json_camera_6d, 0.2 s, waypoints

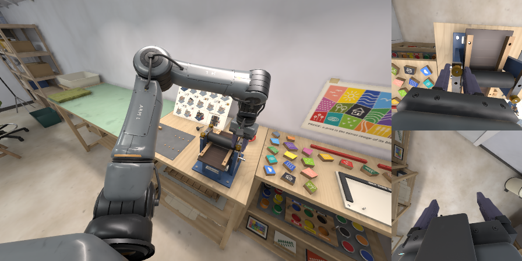R 298 503 -105, 0 80 59, 12 59 -80, 94. L 187 67 581, 0 80 60, -78 -37 51, 32. Base. Head 83 36. Camera 602, 0 -80 -59
{"right": {"position": [0.298, 0.503, -0.105], "rotation": [0.993, -0.072, 0.097, 0.121, 0.590, -0.798], "gripper": 0.094}, "left": {"position": [0.187, 0.067, 0.581], "rotation": [-0.630, 0.465, -0.621, -0.776, -0.374, 0.507], "gripper": 0.032}, "base": [0.000, 0.000, 0.000], "head": [1.449, 0.636]}

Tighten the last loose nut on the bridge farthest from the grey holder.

{"right": {"position": [0.299, 0.502, -0.106], "rotation": [0.993, -0.072, 0.097, 0.121, 0.590, -0.798], "gripper": 0.094}, "left": {"position": [0.186, 0.067, 0.581], "rotation": [-0.827, 0.338, -0.449, -0.562, -0.491, 0.666], "gripper": 0.015}, "base": [0.000, 0.000, -0.001], "head": [1.448, 0.637]}
